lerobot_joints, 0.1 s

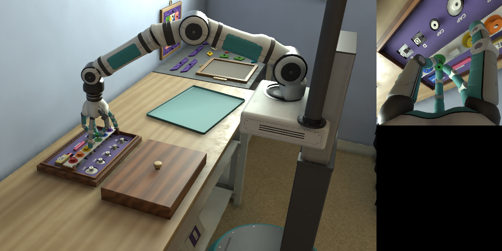R joints -19 64 58 -1 57 20, 725 222 81, 1 -1 -100, 100 -2 1, 15, tips 0 -15 146, 89 -29 145, 9 13 146, -9 13 147, -89 -29 145. Torso joints 733. Base. Camera -78 1371 866, 30 -83 -48, -93 -36 4
{"j1.pos": -18.7, "j2.pos": 64.1, "j3.pos": 58.3, "j4.pos": -0.9, "j5.pos": 57.2, "j6.pos": 20.1, "grip.pos": 10, "thumb_x.pos": 0.0, "thumb_y.pos": -15.4, "thumb_z.pos": 146.4, "index_x.pos": 89.1, "index_y.pos": -29.0, "index_z.pos": 145.4, "middle_x.pos": 8.9, "middle_y.pos": 12.7, "middle_z.pos": 146.3, "ring_x.pos": -9.4, "ring_y.pos": 12.8, "ring_z.pos": 146.6, "little_x.pos": -89.1, "little_y.pos": -28.7, "little_z.pos": 145.4, "t1.pos": 732.7, "forward.pos": 0.0, "left.pos": 0.0, "turn_left.pos": 0.0}

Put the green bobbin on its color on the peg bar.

{"j1.pos": -18.9, "j2.pos": 64.5, "j3.pos": 57.7, "j4.pos": -1.3, "j5.pos": 57.9, "j6.pos": 20.5, "grip.pos": 0, "thumb_x.pos": 0.0, "thumb_y.pos": -4.3, "thumb_z.pos": 140.8, "index_x.pos": 88.8, "index_y.pos": -28.8, "index_z.pos": 145.6, "middle_x.pos": 4.1, "middle_y.pos": 5.6, "middle_z.pos": 141.4, "ring_x.pos": -4.1, "ring_y.pos": 3.9, "ring_z.pos": 141.5, "little_x.pos": -89.0, "little_y.pos": -28.6, "little_z.pos": 145.4, "t1.pos": 732.7, "forward.pos": 0.0, "left.pos": 0.0, "turn_left.pos": 0.0}
